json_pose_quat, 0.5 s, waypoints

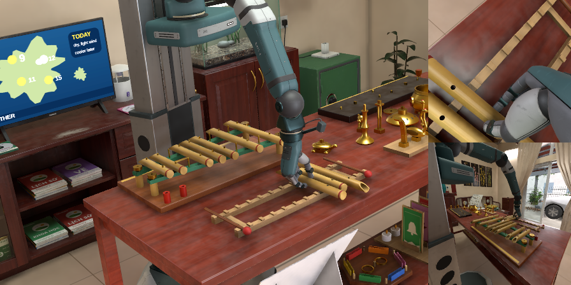R 600 -171 818, 15 58 -80, -20 -77 -60, 8, tips 15 30 124, 15 62 125, 7 44 66. Base. Camera 1426 -1499 1551, -61 70 -36, 77 63 -10
{"arm": {"position": [0.600, -0.171, 0.818], "rotation": [0.314, -0.941, 0.120, -0.042], "gripper": 0.008, "thumb": [0.015, 0.030, 0.124], "index": [0.015, 0.062, 0.125], "middle": [0.007, 0.044, 0.066]}, "base": [0.000, 0.000, 0.000]}

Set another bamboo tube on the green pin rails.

{"arm": {"position": [0.585, -0.174, 0.900], "rotation": [0.315, -0.941, 0.120, -0.042], "gripper": 0.000, "thumb": [0.017, 0.047, 0.119], "index": [0.018, 0.046, 0.119], "middle": [0.007, 0.045, 0.063]}, "base": [0.000, 0.000, -0.001]}
